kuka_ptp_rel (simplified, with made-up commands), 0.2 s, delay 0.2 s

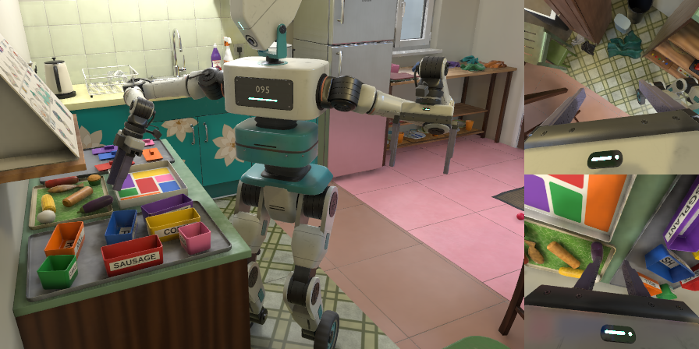R joints 48 79 -52 129 -125 86 -102, 438 -397 101, 41 -24 -88, 50 87 0, 52. L joints 126 122 -85 129 -84 115 -173, 225 499 221, 26 0 -97, 0 -100 0, 128. Torso joints 337. Base. Camera 1418 600 675, -83 -40 -39, -42 91 -2

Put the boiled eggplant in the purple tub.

R: PTP_REL {A1 -0.55, A2 1.52, A3 -0.22, A4 -1.54, A5 0.74, A6 -2.52, A7 -1.67}
